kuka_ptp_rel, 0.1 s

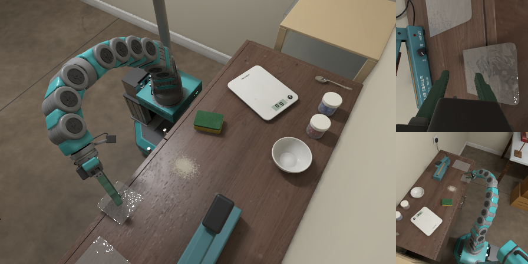R joints 48 9 18 10 9 26 33, 384 -599 848, 73 -23 -65, -62 20 -76, 44. Torso joints 211. Camera 723 -641 1574, -32 41 -85, 83 56 -4

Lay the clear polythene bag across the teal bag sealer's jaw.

PTP_REL {A1 0.90, A2 0.91, A3 0.74, A4 -1.50, A5 3.22, A6 2.48, A7 -4.35}
GRIP(44.3)
